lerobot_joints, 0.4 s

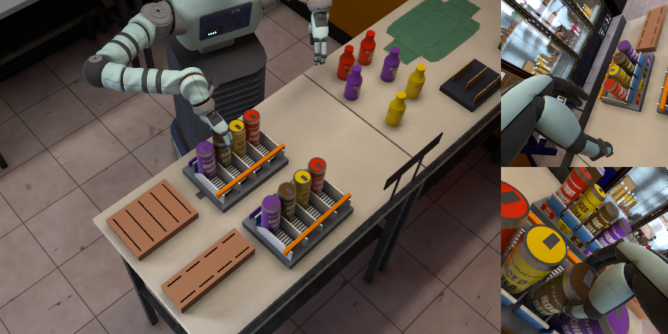R joints 94 76 -65 111 100 -78 66, 557 -197 154, 0 0 -100, 95 31 -1, 44, tips 12 11 104, 20 67 105, 5 67 105. L joints 132 57 -73 80 130 -106 75, 553 98 394, 0 0 -100, -97 24 0, 64, tips 13 -1 104, 20 -77 105, 6 -77 105. Torso joints 178. Base. Camera 1531 -537 1511, -52 23 -82, 41 91 0
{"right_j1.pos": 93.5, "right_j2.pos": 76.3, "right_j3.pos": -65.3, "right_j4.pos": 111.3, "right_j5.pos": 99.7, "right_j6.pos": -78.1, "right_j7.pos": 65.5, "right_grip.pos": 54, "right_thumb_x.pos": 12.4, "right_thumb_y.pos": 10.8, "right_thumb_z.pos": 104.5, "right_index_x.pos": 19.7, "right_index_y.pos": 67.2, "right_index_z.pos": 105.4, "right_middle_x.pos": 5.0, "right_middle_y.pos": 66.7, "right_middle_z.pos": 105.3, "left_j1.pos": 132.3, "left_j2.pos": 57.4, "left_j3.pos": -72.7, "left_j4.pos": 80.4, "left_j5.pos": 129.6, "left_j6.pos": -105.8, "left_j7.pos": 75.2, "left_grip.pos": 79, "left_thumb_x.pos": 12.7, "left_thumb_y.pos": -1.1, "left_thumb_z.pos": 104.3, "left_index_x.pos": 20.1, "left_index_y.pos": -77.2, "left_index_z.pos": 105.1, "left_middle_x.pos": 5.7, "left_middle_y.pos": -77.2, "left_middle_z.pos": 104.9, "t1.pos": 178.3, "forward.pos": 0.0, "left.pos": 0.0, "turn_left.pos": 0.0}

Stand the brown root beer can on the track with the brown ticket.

{"right_j1.pos": 94.2, "right_j2.pos": 76.2, "right_j3.pos": -65.0, "right_j4.pos": 110.5, "right_j5.pos": 102.2, "right_j6.pos": -79.0, "right_j7.pos": 63.0, "right_grip.pos": 36, "right_thumb_x.pos": 13.9, "right_thumb_y.pos": 30.7, "right_thumb_z.pos": 100.7, "right_index_x.pos": 19.2, "right_index_y.pos": 56.5, "right_index_z.pos": 103.5, "right_middle_x.pos": 5.1, "right_middle_y.pos": 56.9, "right_middle_z.pos": 103.1, "left_j1.pos": 132.4, "left_j2.pos": 57.5, "left_j3.pos": -72.7, "left_j4.pos": 80.6, "left_j5.pos": 129.7, "left_j6.pos": -105.8, "left_j7.pos": 75.3, "left_grip.pos": 79, "left_thumb_x.pos": 12.8, "left_thumb_y.pos": -1.5, "left_thumb_z.pos": 104.3, "left_index_x.pos": 20.1, "left_index_y.pos": -77.1, "left_index_z.pos": 105.1, "left_middle_x.pos": 5.8, "left_middle_y.pos": -77.4, "left_middle_z.pos": 104.9, "t1.pos": 178.3, "forward.pos": 0.0, "left.pos": 0.0, "turn_left.pos": 0.0}
